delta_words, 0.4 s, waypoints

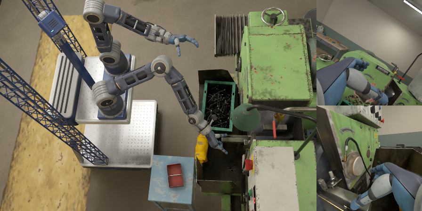R 102 1755 532, 81 57 -10, -6 -9 -99, 61, tips 12 -10 103, 13 89 104, 5 37 63, -8 33 55. L -63 1438 932, 46 8 -88, -89 11 -45, 81, tips 13 10 103, 18 -89 104, 3 -89 105, -11 -90 102. Camera 2822, -13 91 40, 99 15 0

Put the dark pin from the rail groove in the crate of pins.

R left 4 down 2 away 8 tipaway 1 tipleft 8 close 26t501518489i500481488m500500500r500500500
